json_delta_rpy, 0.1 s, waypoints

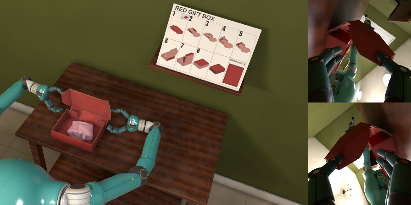R 610 -161 96, -16 99 -2, -46 -9 -88, 81, tips 0 -50 145, 12 48 147, -12 48 147. L 607 125 97, -15 -99 -4, 45 -10 89, 81, tips 0 50 145, 12 -49 146, -12 -48 146. Base. Camera -385 -546 1455, 66 12 -74, 32 -94 13

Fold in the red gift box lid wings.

{"right": {"position": {"x": -3.1, "y": 3.3, "z": -0.7}, "rotation": {"roll": 0.2, "pitch": -1.6, "yaw": -0.1}, "thumb": {"thumb_x": 0.0, "thumb_y": -0.2, "thumb_z": 0.0}, "index": {"index_x": 0.0, "index_y": 0.4, "index_z": 0.0}, "middle": {"middle_x": 0.0, "middle_y": 0.4, "middle_z": 0.0}}, "left": {"position": {"x": -3.9, "y": -3.8, "z": -1.1}, "rotation": {"roll": 0.2, "pitch": -1.7, "yaw": -0.4}, "grip": 0.65, "thumb": {"thumb_x": 0.0, "thumb_y": -0.2, "thumb_z": 0.0}, "index": {"index_x": 0.0, "index_y": -0.4, "index_z": 0.0}, "middle": {"middle_x": 0.0, "middle_y": -0.4, "middle_z": 0.0}}, "base": {"forward": -0.2, "left": 0.1, "turn_left": 0.0}}
